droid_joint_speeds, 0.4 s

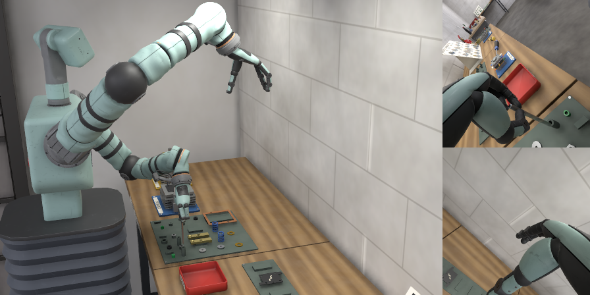R joints 130 79 -96 89 -106 95 -172, 484 -285 1464, 0 0 -100, 100 0 0, 81, tips 13 -10 103, 18 89 104, 3 90 105. L joints 33 13 -45 105 80 -96 5, 330 -62 1006, 0 -1 -100, -2 100 -1, 0, tips 15 -29 90, 16 -44 92, 6 -37 58. Torso joints 406. Base. Camera 85 -1639 1756, 22 93 -30, 97 -24 -3

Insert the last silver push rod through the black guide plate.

[0.01, -0.01, 0.00, -0.01, 0.00, 0.01, -0.01, 0.00, 0.000, 0.000, 0.000, 0.000, 0.000, 0.000, 0.000, 0.000, 0.000, -0.04, 0.11, 0.08, 0.14, 0.12, -0.09, 0.02, 1.00, 0.000, 0.000, 0.000, 0.000, 0.000, 0.000, 0.000, 0.000, 0.000, -0.003, 0.000, 0.000, 0.000]
